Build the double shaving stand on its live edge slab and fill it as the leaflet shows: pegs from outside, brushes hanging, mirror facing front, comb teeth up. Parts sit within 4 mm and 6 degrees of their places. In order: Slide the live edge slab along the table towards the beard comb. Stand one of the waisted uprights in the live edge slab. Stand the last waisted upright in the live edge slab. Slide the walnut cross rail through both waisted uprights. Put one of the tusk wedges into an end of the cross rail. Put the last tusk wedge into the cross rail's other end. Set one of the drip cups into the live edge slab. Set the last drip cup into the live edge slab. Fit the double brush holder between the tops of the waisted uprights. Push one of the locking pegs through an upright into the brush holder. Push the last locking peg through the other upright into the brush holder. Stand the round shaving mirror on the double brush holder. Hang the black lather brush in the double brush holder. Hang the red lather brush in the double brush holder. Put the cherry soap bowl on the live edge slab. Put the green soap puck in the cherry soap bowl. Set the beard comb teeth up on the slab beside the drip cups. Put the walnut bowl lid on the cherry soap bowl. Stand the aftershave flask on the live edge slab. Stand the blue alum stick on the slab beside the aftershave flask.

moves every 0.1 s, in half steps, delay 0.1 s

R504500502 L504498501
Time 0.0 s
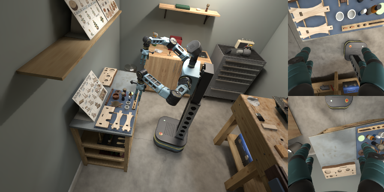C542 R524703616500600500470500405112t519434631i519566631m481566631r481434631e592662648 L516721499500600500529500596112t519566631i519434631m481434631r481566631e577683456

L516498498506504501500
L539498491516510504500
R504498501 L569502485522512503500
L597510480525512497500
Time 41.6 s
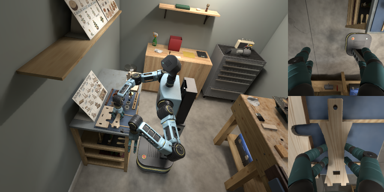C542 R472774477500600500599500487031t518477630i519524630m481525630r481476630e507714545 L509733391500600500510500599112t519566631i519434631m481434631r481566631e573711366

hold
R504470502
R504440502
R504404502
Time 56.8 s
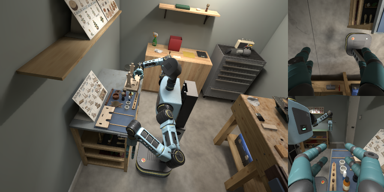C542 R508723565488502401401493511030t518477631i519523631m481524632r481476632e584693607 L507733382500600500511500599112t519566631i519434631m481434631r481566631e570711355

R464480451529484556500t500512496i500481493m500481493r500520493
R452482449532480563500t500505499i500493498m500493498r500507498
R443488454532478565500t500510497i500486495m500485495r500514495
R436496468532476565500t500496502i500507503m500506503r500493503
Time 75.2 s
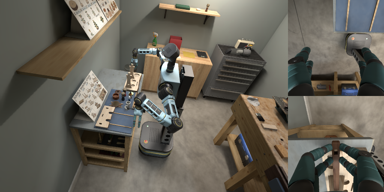C542 R496767678499600495599501489011t518486630i519514630m481514630r481486630e571700668 L515733442501600500510500599112t519566631i519434631m481434631r481566631e579710416

R496498435
R496498435
R496500435
R494500435
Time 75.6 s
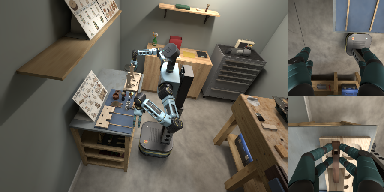C542 R494767666499600495599501489011t518486630i519514630m481514630r481486630e571700668 L515733441501600500510500599112t519566631i519434631m481434631r481566631e579710416

R494498435
R496498439
R497498445500500500500
R499498464
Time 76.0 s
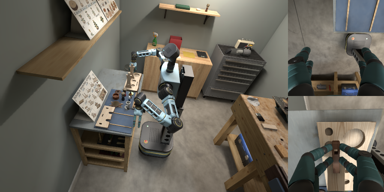C542 R493767655499600495599501489011t518486630i519514630m481514630r481486630e569700668 L515733441500600500510500599112t519566631i519434631m481434631r481566631e579710416

hold
hold
hold
hold
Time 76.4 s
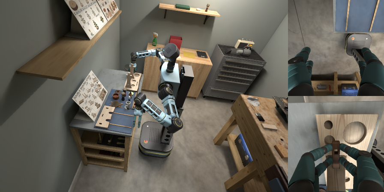C542 R493767651499600495599501489011t518486630i519514630m481514630r481486630e568700668 L515733441500600500510500599112t519566631i519434631m481434631r481566631e579710416

R501498496
R501498494
R501498490
R501500490
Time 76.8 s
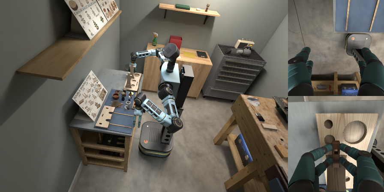C542 R493767651499600495599500489011t518486630i519514630m481514630r481486630e568700667 L515733441500600500510500599112t519566631i519434631m481434631r481566631e579710416

R501500492
hold
R502498498
hold
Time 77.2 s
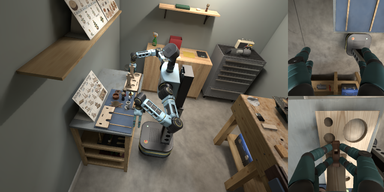C542 R492767650499600495599500489011t518486630i519514630m481514630r481486630e567700667 L515733441500600500510500599112t519566631i519434631m481434631r481566631e579710416

hold
Rt500511496i500480490m500479489r500520490
Rt500499500i500499500m500499500r500500499
Rt500498500i500502500m500502500r500498500
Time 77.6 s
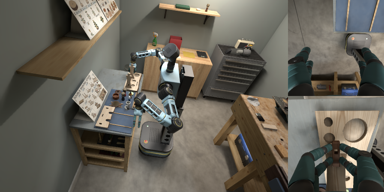C542 R492767649499600495599500489013t518485630i519514630m481514631r481485631e567700667 L515733441500600500510500599112t519566631i519434631m481434631r481566631e579710416

Rt500497500i500504500m500504500r500497500
hold
hold
Rt500499500m500502500r500498500
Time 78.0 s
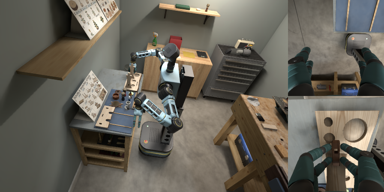C542 R492767649499600495599501489019t518482630i519518630m481518631r481482631e567700667 L515733441500600500510500599112t519566631i519434631m481434631r481566631e579710416

Rt500499500i500501500
R501500506t501498500i500502500
R504500519m500501500r500499500
R504500529
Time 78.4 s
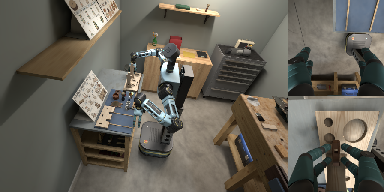C542 R492767651499600495599500489023t518480631i519519630m481519631r481481631e568700667 L515733441500600500510500599112t519566631i519434631m481434631r481566631e579710416

R506500535
R506500535
R506500535
R505500527502500498500
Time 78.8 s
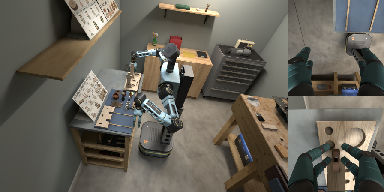C542 R493767656499600494599500489024t519480631i519520630m481520631r481480631e569700668 L515733441500600500510500599112t519566631i519434631m481434631r481566631e579710416

hold
hold
hold
Rt500504500i500497500m500496500r500504500
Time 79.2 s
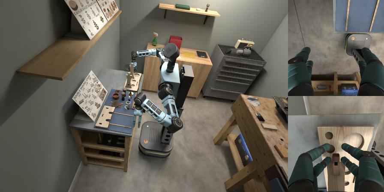C542 R493767659500600495599500489024t519480631i519520630m481520631r481480631e569700668 L515733441500600500510500599112t519566631i519434631m481434631r481566631e579710416

hold
Ri500497500m500496500r500504500
Rt500503500i500497500m500497500r500503500
Rt500499500i500500501m500499500r500501500
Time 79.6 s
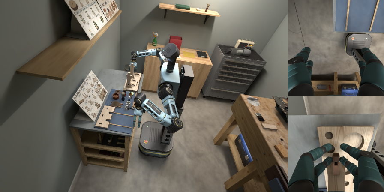C542 R493767659500600495599500489017t519484631i519517630m481516631r481484631e569700668 L515733441500600500510500599112t519566631i519434631m481434631r481566631e579710416

Rt500504499i500493498m500492497r500508497
Rt500510496i500484494m500483493r500517493
Rt500515493i500478489m500476488r500524488
Rt500510495i500485492m500478489r500522489
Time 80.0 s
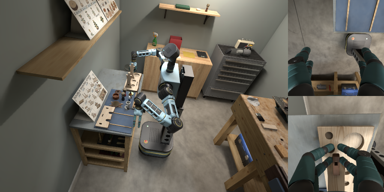C542 R493767659500600495599500489000t519493627i519505626m481514630r481486630e569700668 L515733441500600500510500599112t519566631i519434631m481434631r481566631e579710416

Rt500502500i500496498m500484493r500517493
R501498496t500495502i500506502m500493497r500507497
R500498488t500492503i500510504m500498499r500502499
R499500480i500509503
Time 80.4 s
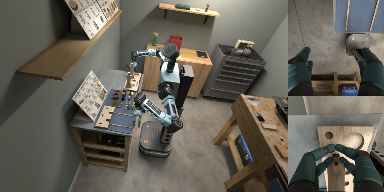C542 R493767658500600495599500489004t519489629i519509628m481515630r481485630e569700668 L515733441500600500510500599112t519566631i519434631m481434631r481566631e579710416

R499500474t500501500i500500501m500491497r500509497
R499500474t500508497i500489495m500484493r500517493
R499498474t500513494i500481491m500476489r500524489
R499498474t500509496i500486493m500478490r500522490
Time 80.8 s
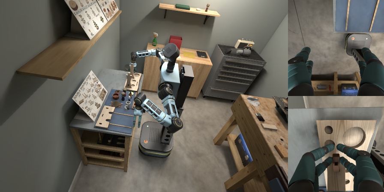C542 R493767654500600495599500489000t519491628i519506627m481515630r481486630e568701668 L515733441500600500510500599112t519566631i519434631m481434631r481566631e579710416

R499498474t500502499i500496498m500483493r500517493
R501498480t500495502i500506503m500493498r500507498
R502498488t500492503i500511504m500498500r500502500
Rm500497499r500503499
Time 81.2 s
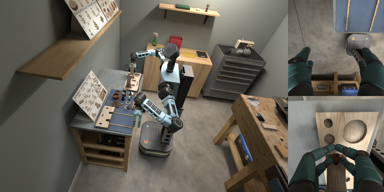C542 R492767650500600495599500489000t519490628i519507627m481515631r481485631e567701667 L515733441500600500510500599112t519566631i519434631m481434631r481566631e579710416

Rt500500499i500501500m500491497r500509497
Rt500507497i500491495m500485493r500515493
Rt500511495i500484492m500479490r500521490
R500500498t500510496i500485493m500477489r500522489
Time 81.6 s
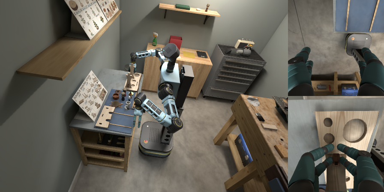C542 R492767650500600495599500489001t519490628i519508627m481515630r481486630e567701667 L515733441500600500510500599112t519566631i519434631m481434631r481566631e579710416

R499500494498500502500t500506498i500491496m500479490e496494501
Rt500499501i500501501m500487495r500513495
Rt500493503i500510504m500497499r500503499
R502500500t500492503i500511504m500498499r500502499
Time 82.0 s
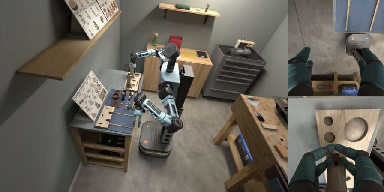C542 R492767649499600494599500489000t519490628i519507627m481515631r481485631e567700667 L515733441500600500510500599112t519566631i519434631m481434631r481566631e579710416

R502500502t500492503i500511504m500501500r500499500
Rt500493501i500509502m500504500r500496500
Rt500495501i500507502m500504501r500495501
Rm500504500r500495500
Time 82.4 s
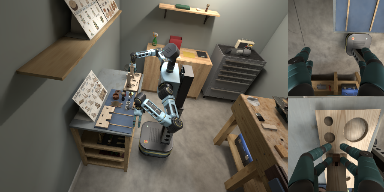C542 R492767649499600494599500489021t519481631i519518631m481518631r481482631e567700667 L515733441500600500510500599112t519566631i519434631m481434631r481566631e579710416

Rr500497500
Ri500501500m500501500
hold
hold
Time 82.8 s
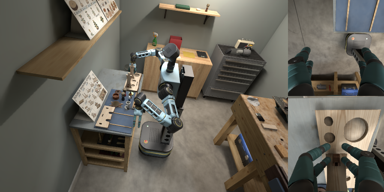C542 R492767649499600494599500489024t519480631i519520631m481521631r481479631e567700667 L515733441500600500510500599112t519566631i519434631m481434631r481566631e579710416

R505478509 L498496528500504500500t500488500i500512500m500512500r500488500e484480496
R506458517 L494494560498508498500e471462488
R511440524502500500500 L489498599499514496500t500489500i500511500m500511500r500489500e443444485
R521436527 L488506625499520496500t500489499i500510499m500510499r500490499e413446489
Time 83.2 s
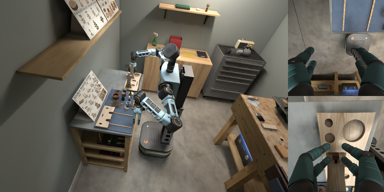C542 R493763651499600494599500489024t519480631i519521631m481521631r481479631e568699668 L514732448501600499513501599095t519555631i519444631m481444631r481556631e577708415

R552442519502494498500 L486518641501522496500t500489500i500511500m500511500r500489500
R585448511502490498500 L485526645501522496500t500489500i500511500m500511500r500489500
R611450502504488499500 L485534645501522494500t500488500i500512500m500512500r500488500
R619448499504488499500 L488538644501522494500t500488500i500511500m500511500r500489500
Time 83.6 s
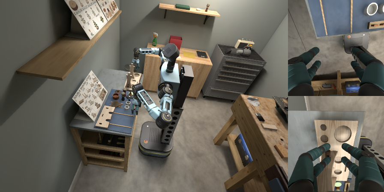C542 R505751654499600497600501493025t519480631i519521631m481520631r481479631e582698668 L511737475505600496528502596067t519540631i519457631m481457631r481543631e551695416

R618442495502488498500 L488542644502522496500t500488500i500511500m500511500r500489500e349456563
R612436494502486498500e597510482 L486546643502522496500t500488500i500512500m500512500r500488500e352462582
R602430491502486496500 L486550641502522496500t500488500i500512500m500512500r500488500e360476601
R590432487502488496500 L486556639501522496500t500488500i500512500m500512500r500488500e370490616
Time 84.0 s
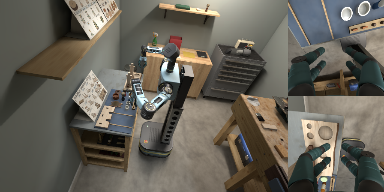C542 R525740653498600499600502501025t519480631i519521631m481520631r481479631e600699665 L508745501508600494541502591038t519525631i519471631m481471631r481529631e523688430

R575448483502490496500e551504482 L486560637502522496500t500495500i500512500m500512500r500488500e387504627
R559468483501492496500e542494483 L485562635502522496500t500496500i500506500m500506500r500494500e405514631
R538484489501494496500e525490491 L488566627502522496500t500499500e423526629
L489568618502522498500t500494499i500506498m500506498r500494498e442530626
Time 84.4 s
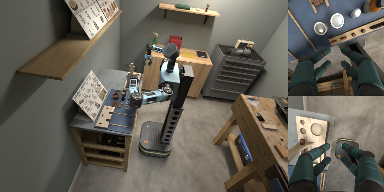C542 R535733651499600501600501506025t519480631i519521631m481520631r481479631e607700662 L506754522511599492551501586022t519518631i519480631m481480631r481520631e508689448

L492562594502518498500t500499500i500501500m500501500r500498500
L493550570502512500500i500502500m500502500r500498500
L497530538
L500514514504504502500
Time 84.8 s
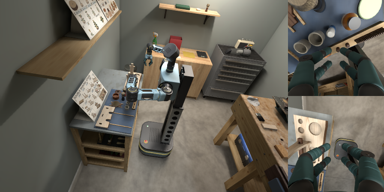C542 R536733651500600500600500507025t519480631i519521631m481520631r481479631e609700662 L504765538512599490560501580018t519516631i519483631m481483631r481517631e500694467

hold
hold
hold
hold
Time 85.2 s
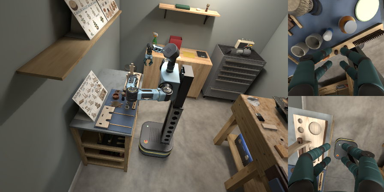C542 R536733650500600500600500507025t519480631i519521631m481520631r481479631e609700662 L504766539511599492561500579018t519517631i519483631m481483631r481517631e500695469

hold
hold
L502498496
hold
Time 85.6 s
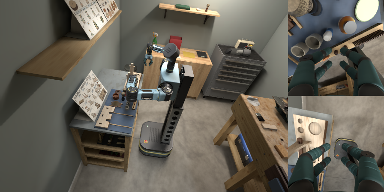C542 R536733650500600500600500507025t519480631i519521631m481520631r481479631e609700662 L504766539511599492561500579018t519517631i519483631m481483631r481517631e500695469

hold
hold
L500518500
L500534500
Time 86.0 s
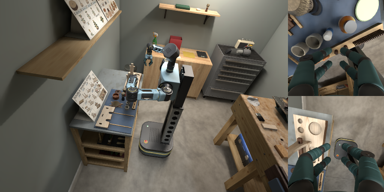C542 R536733650500600500600500507025t519480631i519521631m481520631r481479631e609700662 L504766539511599492561500580018t519517631i519483631m481483631r481517631e500695469

L500546500500500498500
L500544500
L500542498
L502534498
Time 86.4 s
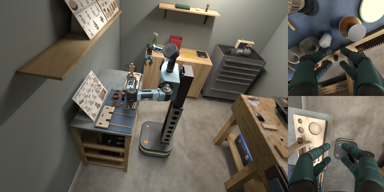C542 R536733650500600500600500507025t519480631i519521631m481520631r481479631e609700662 L504774540512599491561500579018t519517631i519483631m481483631r481517631e499699470

L502522498
hold
hold
Lt500495500i500505500m500505500r500495500
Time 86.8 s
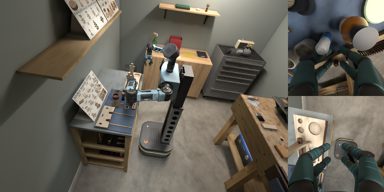C542 R536733650500600500600500507025t519480631i519521631m481520631r481479631e609700662 L504777540512599492561500579018t519517631i519483631m481483631r481517631e499701471

hold
Lt500494500i500505500m500505500r500495500
Lt500494500i500505500m500505500r500495500
Lt500494500i500505500m500500499r500500499
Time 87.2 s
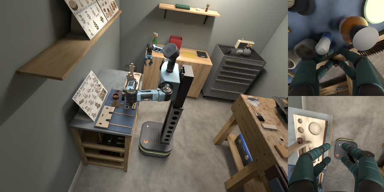C542 R536733650500600500600500507025t519480631i519521631m481520631r481479631e609700662 L504777540512599492561500579007t519511631i519488631m481487631r481513632e499701471

Lt500494500i500505500
L502498498i500505500m500500499r500500499
L502484498t500497498i500504498m500506498r500494498
L500468498t500490494i500516491m500518492r500481492
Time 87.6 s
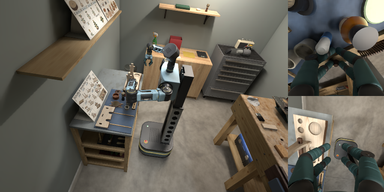C542 R536733650500600500600500507025t519480631i519521631m481520631r481479631e609700662 L504777540512599492561500580000t519506632i519492632m481486631r481514631e499701471

L500460498t500495497i500508496m500511497r500489497
L502462498t500498499i500503498m500505498r500495498
L502474498t500499500i500502499m500505499r500495499
Lt500499499r500495498
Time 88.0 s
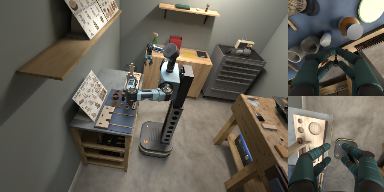C542 R536733650500600500600500507025t519480631i519521631m481520631r481479631e609700662 L504770540511599492561500580000t519505631i519492631m481487631r481512631e500698470

hold
hold
Lm500506498
R501496494t500506500i500495500m500495500r500505500 L503496494500498500500
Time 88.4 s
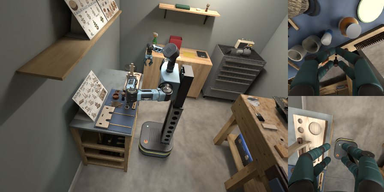C542 R536733650500600500600500507025t519480631i519521631m481520631r481479631e609700662 L504770540512599492561500580000t519506630i519492631m481487631r481512631e500698470

R497484477500502500500e491484505 L505482480500496502500e501500496
R492470455i500495500m500495500 L507466459500492502500
R484460421498504502500i500498500m500498500r500501500 L511448431501488504500e523464428
R479460394496504501500t500505498i500493498m500494498r500506498 L512438407501484504500
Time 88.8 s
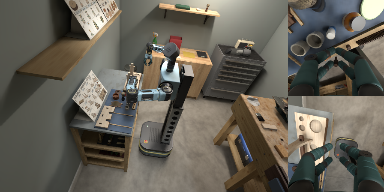C542 R535730646500600500600500506014t519486631i519516631m481516631r481484631e607698663 L504766536511599492558500581000t519506630i519492631m481487631r481512631e500697466

R476468376496506501500t500501500i500498500m500499500r500502500e402486524 L516432391501482504500
R473480367496506499500t500499500 L517432383499480504500t500498499i500504498
R471494363494506499500m500501501 L518436379499480504500
R471504363494506499500 L518440377500480502500
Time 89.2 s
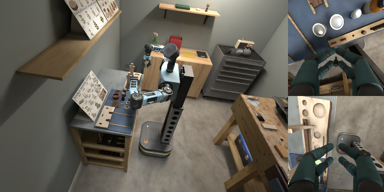C542 R530725624500600499600500503010t519487631i519513631m481514631r481486631e591696667 L507754517508600495548501587000t519506630i519493630m481487631r481512631e509690447

R471512363494506499500 L518444375500480502500
R471520363494506499500e346490472 L520448374500480502500
R473526363494506501500e352488457 L519450371499480504500i500503499
R473532365494506501500 L521452372499480504500
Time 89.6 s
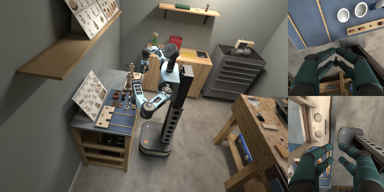C542 R524727600500600497600500499012t519486631i519514631m481514631r481485631e564694667 L509744495506600497537500593000t519506630i519493630m481487631r481512631e528690426

R473536367494506501500 L521454372499480504500
R472542369494506501500 L521458370498480504500
R472546371494506501500 L519462369498480504500
R474552374494506501500 L519468369498480504500
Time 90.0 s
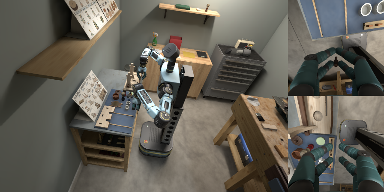C542 R518735574500600495600499495012t519486631i519514631m481514631r481486631e533694650 L512736468503600499524500597000t519506630i519493630m481487631r481512631e560699414

R474558376494506503500 L520476374499480504500
R475564380494506503500 L519484381500482502500
R475570384494506503500e440524400 L517494401498486502500e575508510
R476576390494506503500 L511498427498488502500e553494509
